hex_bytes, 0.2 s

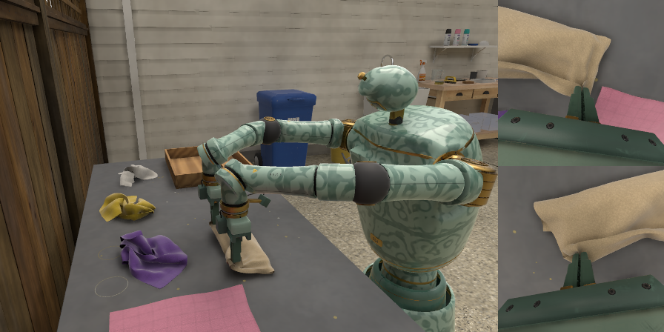R -104 507 951, 0 100 0, 33 0 -95, 2. L -35 507 758, 0 100 0, 31 0 -95, 2. Base. Camera 563, 0 33 94, 100 0 0

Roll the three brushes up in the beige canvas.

7E47F285E800800800F927E3803859800800800F8E800800800
